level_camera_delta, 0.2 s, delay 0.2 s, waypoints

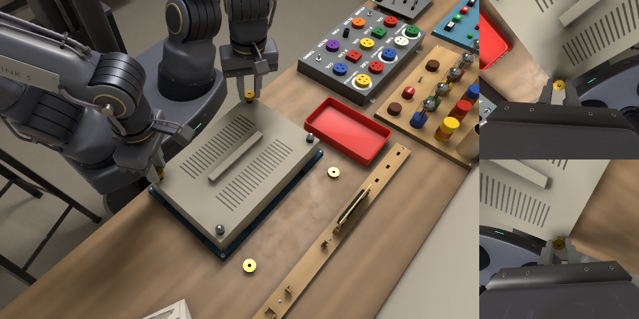R -180 556 342, 0 100 0, -22 0 -97, 23. L 3 556 541, 0 100 0, -99 0 -16, 23. Base. Camera 639, -3 84 55, 100 3 0

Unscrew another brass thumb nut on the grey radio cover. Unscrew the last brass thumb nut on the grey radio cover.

R501501500500389501493 L500501500500389500494 B500500500
